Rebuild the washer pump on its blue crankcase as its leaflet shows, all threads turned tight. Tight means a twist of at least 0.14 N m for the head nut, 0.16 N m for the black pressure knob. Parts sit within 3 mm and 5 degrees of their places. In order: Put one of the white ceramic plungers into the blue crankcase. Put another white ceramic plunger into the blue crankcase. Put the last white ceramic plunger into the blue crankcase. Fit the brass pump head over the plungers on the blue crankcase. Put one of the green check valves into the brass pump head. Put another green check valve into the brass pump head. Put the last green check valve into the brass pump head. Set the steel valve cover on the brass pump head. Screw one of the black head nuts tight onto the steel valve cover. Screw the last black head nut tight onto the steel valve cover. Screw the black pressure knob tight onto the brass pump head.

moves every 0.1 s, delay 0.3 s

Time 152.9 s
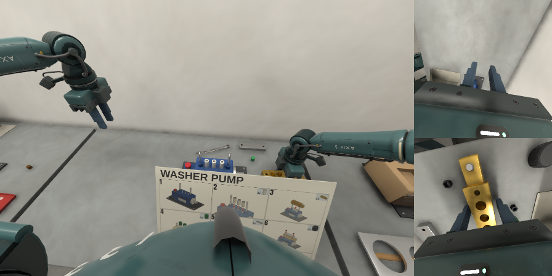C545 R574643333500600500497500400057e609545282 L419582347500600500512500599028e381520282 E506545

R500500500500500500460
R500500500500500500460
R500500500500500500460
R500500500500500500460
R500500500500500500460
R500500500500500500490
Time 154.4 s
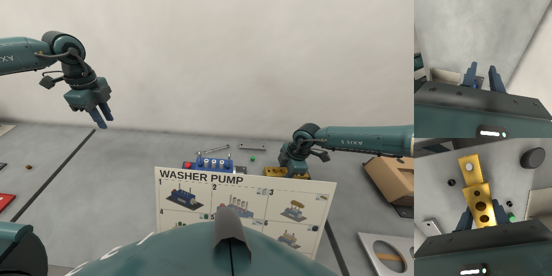C545 R574635332500600499497499400042e611540280 L419582347500600500512500599028e381520282 E506545

R490440501501501500500
R478445499
R466454497501501500500e488478507
R455467496501501500500e480480515
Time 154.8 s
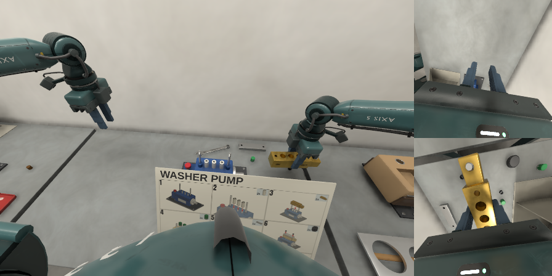C545 R574611332500600499497499400042e615529275 L419582347500600500512500599028e381520282 E506545

R449479495501502500500e476485519
R446488494e473492522
R446492494500501500500e468494524
R446494494500501500500e466494523
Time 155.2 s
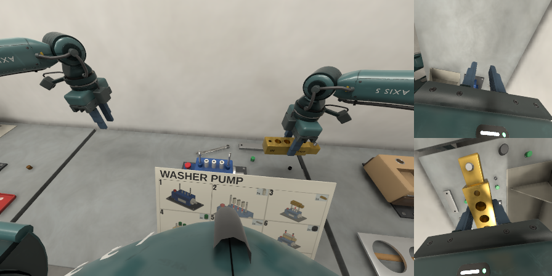C545 R559594331500600500495500400042e608519280 L419582347500600500512500599028e381520282 E506545

R446494494e464495522
R446494493501501500500e462496520
R446494493501502500500e461497518
R451495494e460498516
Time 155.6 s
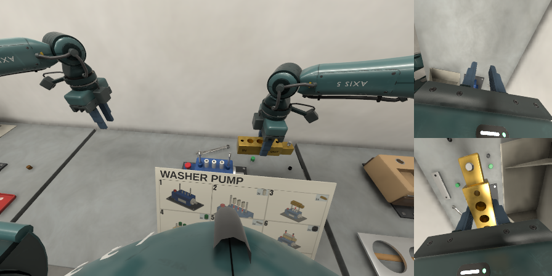C545 R536593329500600500493500400042e594518290 L419582347500600500512500599028e381520282 E506545

R458496495500501501500e466499512
R470498496e475500508
R483500497e484501505
R494500499e493501502
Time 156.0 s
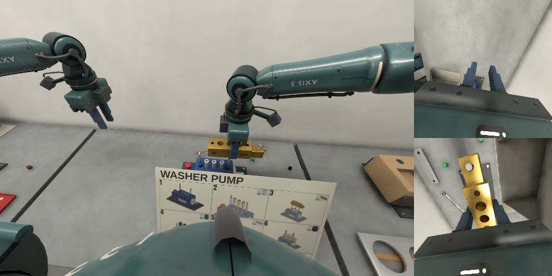C545 R517593327501600500490500400042e582518296 L419582347500600500512500599028e381520282 E506545

Re497500500
R500494500
hold
hold
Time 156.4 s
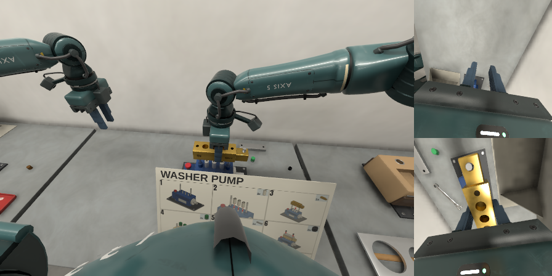C545 R508595325500600500490500401042e574519298 L419582347500600500512500599028e381520282 E506545

hold
hold
hold
R500494498
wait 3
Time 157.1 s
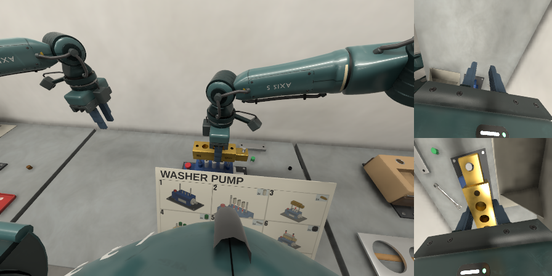C545 R507595326500600500490500400042e574519298 L419582347500600500512500599028e381520282 E506545

R501495507
R502496514
R502497516
R501497513
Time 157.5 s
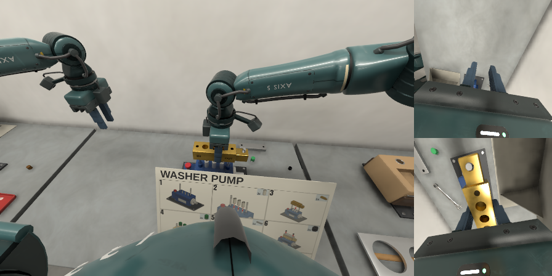C545 R508595326500600500490500400042e575519298 L419582347500600500512500599028e381520282 E506545

R501497509
R501497506
R500500503
R500504501
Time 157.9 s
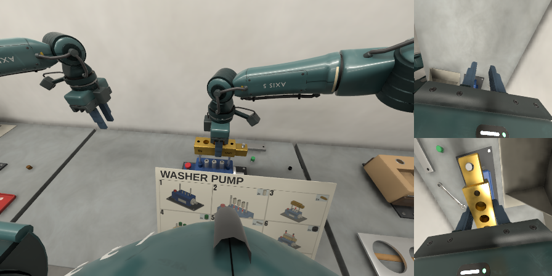C545 R508597332500600500490500400042e573521299 L419582347500600500512500599028e381520282 E506545

R500510499
R500513499500501500500
R500511499e497506502
R500506499e498503501
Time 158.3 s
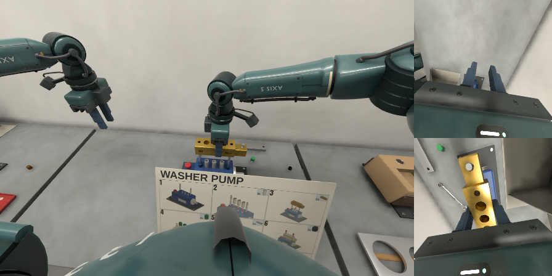C545 R509600334500600500490500400042e573523300 L419582347500600500512500599028e381520282 E506545

R499500499e497500501
R500496499e499497500
Re499497500
hold
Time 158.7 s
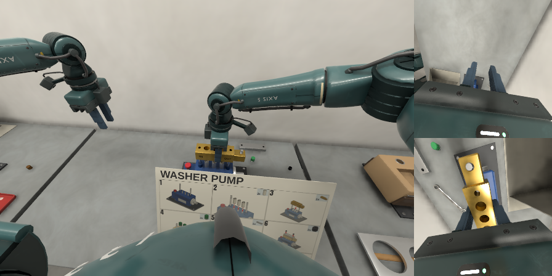C545 R508607333500600500489500401042e572527300 L419582347500600500512500599028e381520282 E506545

R500495499
R500502499
R500510499
R500515499
R500514499
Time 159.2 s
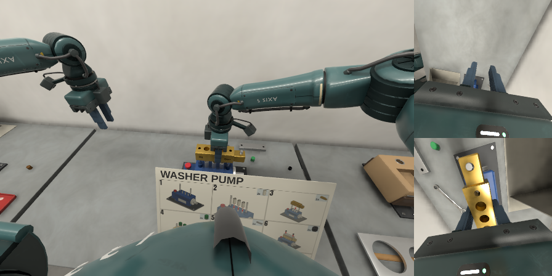C545 R508607333500600500489500401042e572527300 L419582347500600500512500599028e381520282 E506545

R500510499
R499506499
hold
R500496499
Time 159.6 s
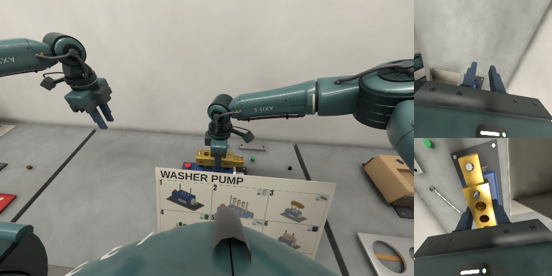C545 R509615333500600500489500401042e571531301 L419582347500600500512500599028e381520282 E506545

R500496499
hold
R500501499500500500512
hold
hold
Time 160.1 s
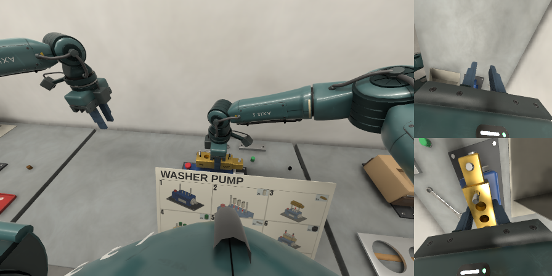C545 R508617334500600500489500401042e570533301 L419582347500600500512500599028e381520282 E506545

hold
R501501499
R500494499
R500484499
